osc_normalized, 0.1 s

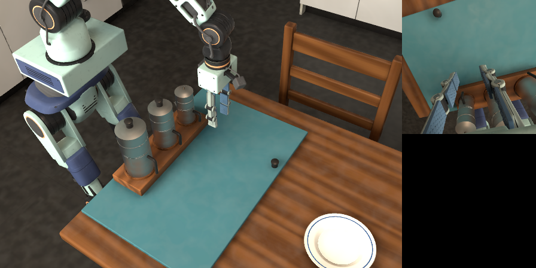R 513 72 198, -2 -1 -100, 0 -100 1, 46. Base. Camera 1032 -655 1090, -43 53 -74, 82 57 -7

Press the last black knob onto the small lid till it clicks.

[0.126, 0.040, -0.069, 0.000, 0.000, 0.000, 0.33, 0.000, 0.000, 0.000]
